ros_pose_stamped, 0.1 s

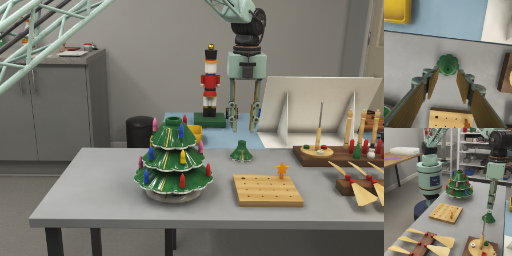R 1006 -78 124, 0 0 -100, 57 -82 0, 46. Base. Camera -134 -677 513, 78 55 -30, 58 -81 1
pose: {position: {x: 1.0056, y: -0.0781, z: 0.1245}, orientation: {x: 0.955, y: 0.296, z: -0.001, w: 0.001}}
gripper: {position: 0.0458}
base: {forward: 0.0000, left: 0.0000, turn_left: 0.000}

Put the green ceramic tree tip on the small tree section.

pose: {position: {x: 1.0056, y: -0.0781, z: 0.1084}, orientation: {x: 0.955, y: 0.296, z: -0.001, w: 0.001}}
